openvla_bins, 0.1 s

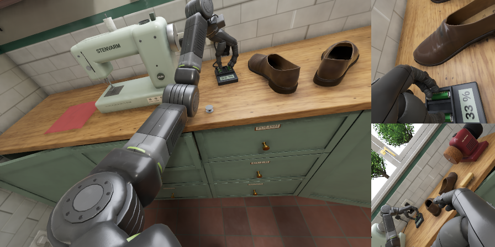R 329 14 53, -68 -34 65, 70 -58 43, 96, tips 15 -12 123, 21 106 124, 4 106 125, -13 107 122, -28 104 102. L 167 -246 618, 11 75 66, -92 32 -21, 33, tips 15 -24 124, 24 -73 126, 6 -71 125, -10 -40 65, -21 -40 59. Camera 1177, -23 -70 -68

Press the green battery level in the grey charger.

128 128 128 128 128 128 255 128 128 128 128 128 128 128 128 128 128 128 128 128 128 128 128 119 120 132 126 115 151 128 128 128 128 132 128 128 128 128 128 128 128 128 128 128
